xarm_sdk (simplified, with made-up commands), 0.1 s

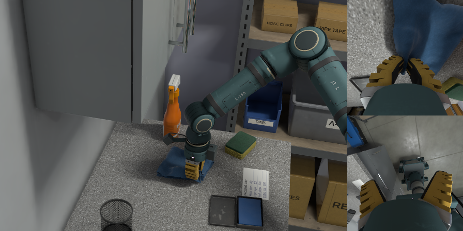R 459 75 248, 0 0 -100, 0 -100 0, 87. L 218 630 33, 2 0 -100, 100 -5 2, 8. Camera -905 384 1058, 78 22 -59, 31 -95 5
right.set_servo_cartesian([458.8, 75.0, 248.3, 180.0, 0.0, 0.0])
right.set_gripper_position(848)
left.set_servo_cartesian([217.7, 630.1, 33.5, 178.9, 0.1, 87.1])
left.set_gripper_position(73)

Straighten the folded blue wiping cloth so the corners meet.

right.set_servo_cartesian([458.7, 74.9, 248.3, 180.0, 0.0, 0.0])
left.set_servo_cartesian([217.7, 630.1, 33.4, 178.9, 0.2, 87.1])
left.set_gripper_position(121)
